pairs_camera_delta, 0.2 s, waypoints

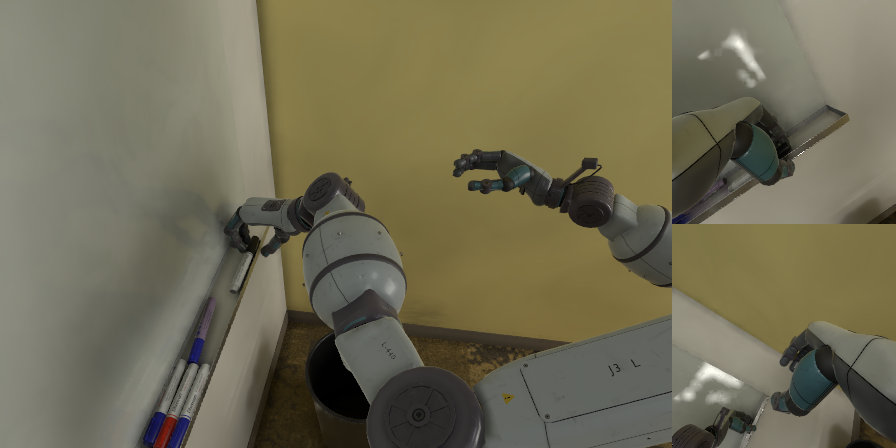R 283 -103 1054, -98 14 -16, -22 -63 75, 50, tips 21 23 153, 30 93 155, 5 93 154. L -165 44 1029, -29 64 71, 91 41 -1, 25, tips 23 -37 153, 29 -83 154, 6 -81 154. Camera 1427, 0 -76 -64

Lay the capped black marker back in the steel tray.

R: position x=+0 y=+0 z=+0 grip=-1 thumb thumb_x=-1 thumb_y=+0 thumb_z=+0 index index_x=+0 index_y=+0 index_z=+0 middle middle_x=+0 middle_y=+0 middle_z=+0 | L: position x=+0 y=-5 z=-4 rotation rx=+0.0 ry=-0.1 rz=+0.1 grip=+5 thumb thumb_x=-1 thumb_y=+3 thumb_z=+1 index index_x=+1 index_y=-2 index_z=+0 middle middle_x=+1 middle_y=-2 middle_z=+0
